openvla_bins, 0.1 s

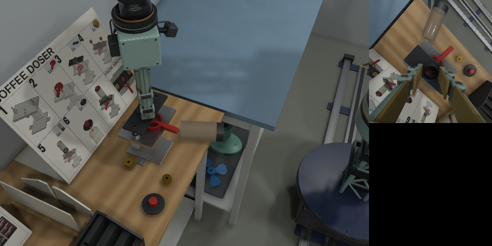R -98 -50 876, 0 65 76, 21 75 -63, 42. Camera 1629, 0 -64 -77

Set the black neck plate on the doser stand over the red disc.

128 130 131 128 128 128 46
